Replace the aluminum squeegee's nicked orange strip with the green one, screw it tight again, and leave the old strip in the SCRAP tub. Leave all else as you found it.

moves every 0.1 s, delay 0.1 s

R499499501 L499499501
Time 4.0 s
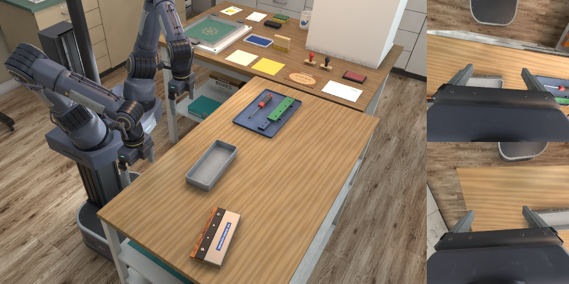C541 R441718453500600500551500586110e371629473 L472708532500600500551500586110e448622602

B500500504
B499500514
L500500501 B498499528
B498499542
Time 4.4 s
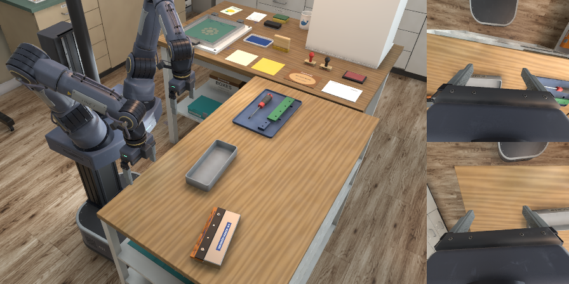C541 R443718455500600500549500587110e372629473 L472708534500600500549500587110e448622603

B497498554
B496498564
B496498571
B496498577
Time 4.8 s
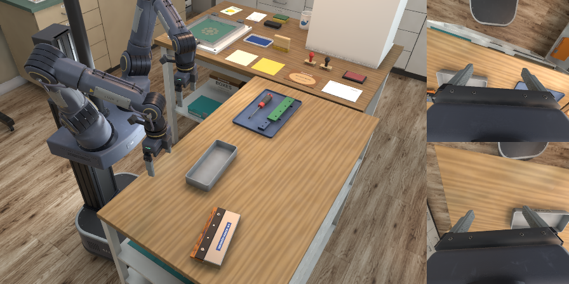C541 R461718468500600500531500595110e389629472 L475708551500600500532500595110e437622615

B496497578
B496497578
B496498574
B496498568
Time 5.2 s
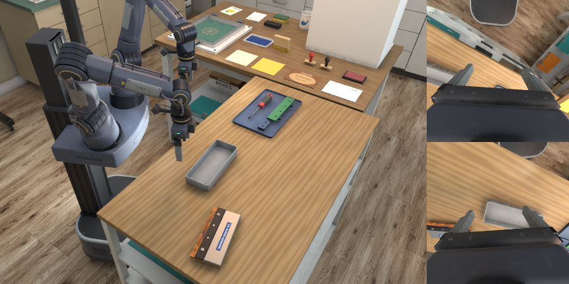C541 R477718484500600500513500599110e403629474 L474708569500600500513500599110e427622623

B497498557
B498499545
B498500533
B499500518
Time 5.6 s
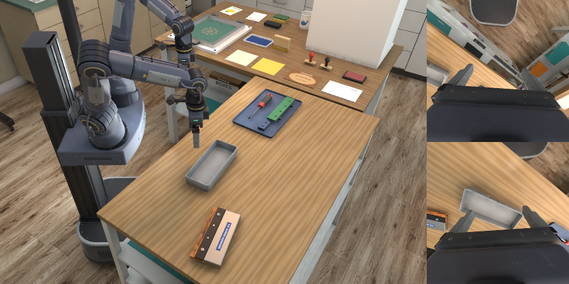C541 R487718501500600500496500600110e418629480 L471708584500600500496500600110e413622630

hold
hold
hold
hold
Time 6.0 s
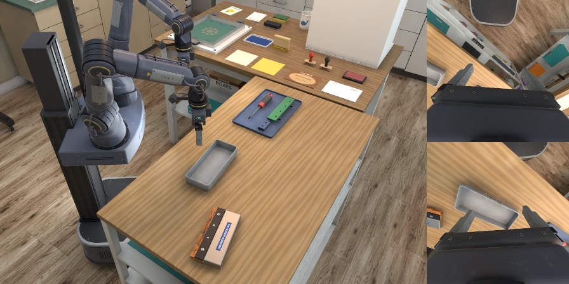C541 R488718502500600500495500600110e419629480 L471708585500600500495500600110e413622630

hold
R500500497500495500500
R501500491500490500500
R504502475500485500500
R508503460500481500500
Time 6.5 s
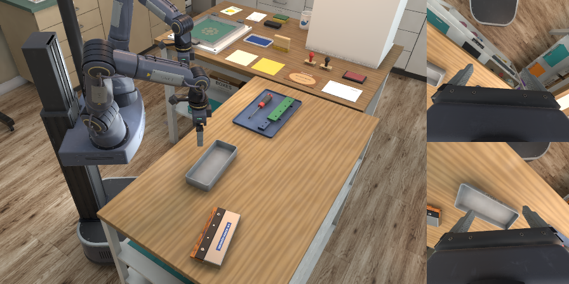C541 R488718499500600500486500599110e419630479 L471708585500600500495500600110e413622630

R511506445500479500500
R513507435500478499500
R513508431500479499500
R513509429499479500500
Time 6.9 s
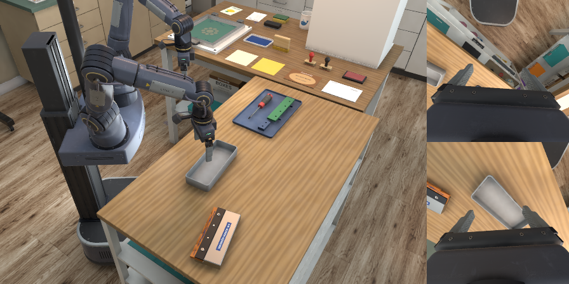C541 R493721476500600501457500590110e421633473 L471708585500600500495500600110e413622630

R514510431499479500500
R514510430499478499500e516527473
R514511431500478499500
R514513432500479499500
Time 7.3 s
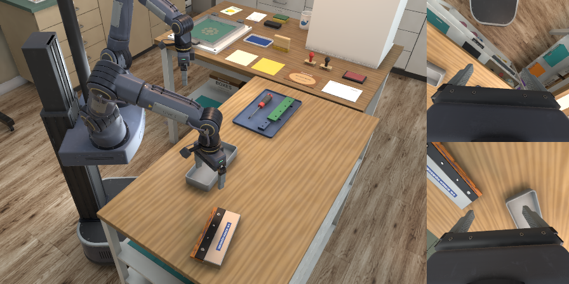C541 R499725447500600500432500573110e427644463 L471708585500600500495500600110e413623630

R514516436499479499500
R512518441499479500500
R509517457499479500500
R505515474499481499500
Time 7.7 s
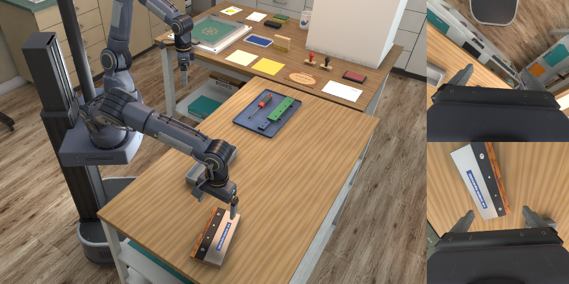C541 R504733420499600501414499550110e436660454 L471708585500600500495500600110e412623630

R502509489499487499500
R501503497499493499500
hold
hold
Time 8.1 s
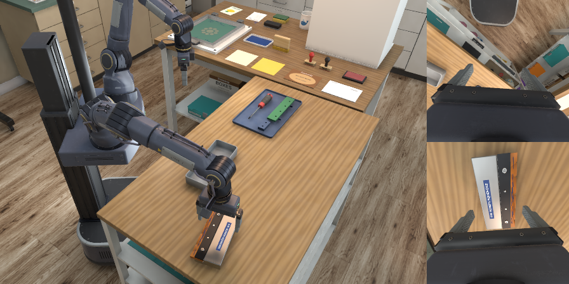C541 R505736415500600500406500535110e437663452 L471708585500600500495500600110e412623630

R499499502500500500500
hold
R499499501
R498499500
R497501498
R496507496500501500500
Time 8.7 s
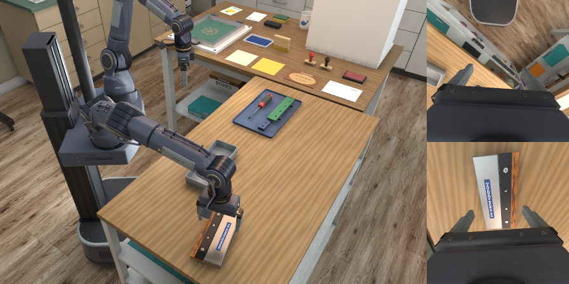C541 R505736415500600500406500535110e437663452 L471708585500600500495500600110e412623630

R495514495
R495521497500501500500
R497526499
R498523500
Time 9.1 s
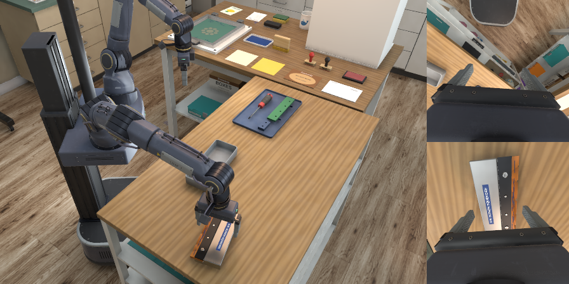C541 R504743414500600500407500536110e437666450 L471708585500600500495500600110e412623630

R499517501
R499509501
R499504501500500500477
hold
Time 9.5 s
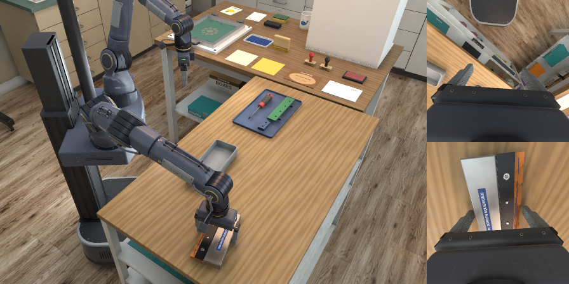C541 R504750413500600500407500536110e438669450 L471708585500600500495500600110e412623630

R499500501
R499500501
hold
R499500501
